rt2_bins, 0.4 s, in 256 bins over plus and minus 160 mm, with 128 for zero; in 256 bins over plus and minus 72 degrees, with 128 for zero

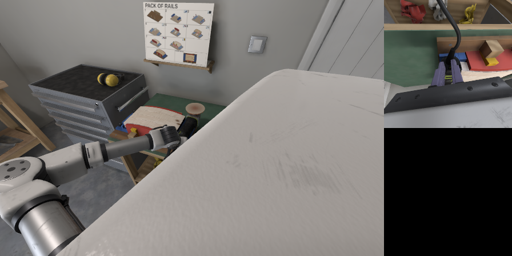R 587 -411 99, 32 -45 -83, 83 56 1, 16. Base. Head -52 42. Camera 221 -66 664, 46 -59 -67, -79 -62 0

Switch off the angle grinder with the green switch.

0 128 128 128 128 128 128 226 128 128 128 128 128
